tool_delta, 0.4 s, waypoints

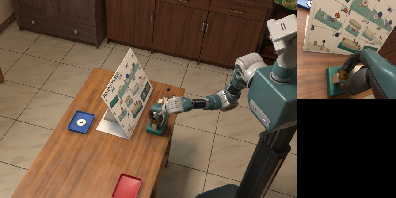R 116 1389 1250, -2 100 1, -63 -2 78, 26, tips 15 26 124, 24 68 125, 6 67 125, -10 42 64, -21 39 58. Base. Camera 1481, 4 70 71, 100 -6 0

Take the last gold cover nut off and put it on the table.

R501497501500498521499t500501500i500501500m500500500r500498501l500500500 B500500500
